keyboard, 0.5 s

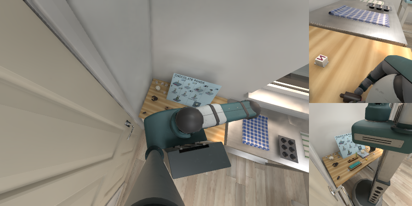R 461 1010 193, 13 86 49, 89 12 -44, 4, tips 15 34 124, 15 61 126, 6 44 71. Base. Camera 1027, 0 93 36, 100 0 0

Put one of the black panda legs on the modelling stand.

> a16 r34 k1 q1 l1 x4 thumb 0 -4 1 index 0 4 0 middle 0 0 -4
